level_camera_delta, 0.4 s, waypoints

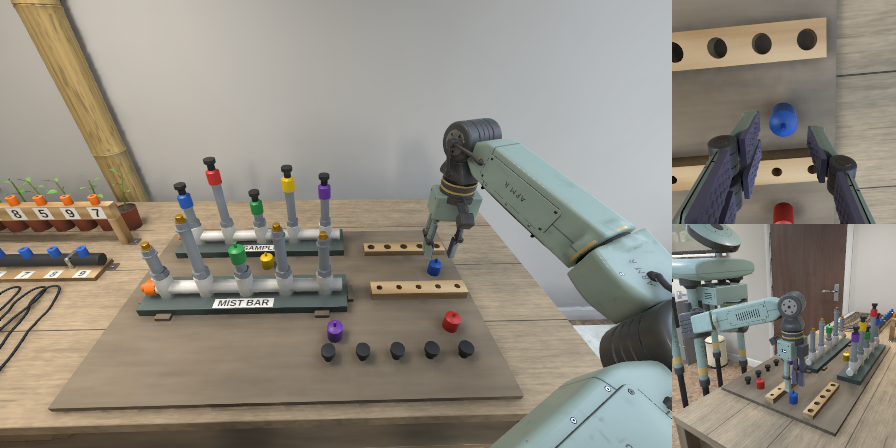R 232 404 472, 0 100 0, 100 0 -7, 40. Base. Head 0 35. Camera 488, 0 58 82, 100 0 0

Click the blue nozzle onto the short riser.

R499544500500499500500 B500500500 E501499
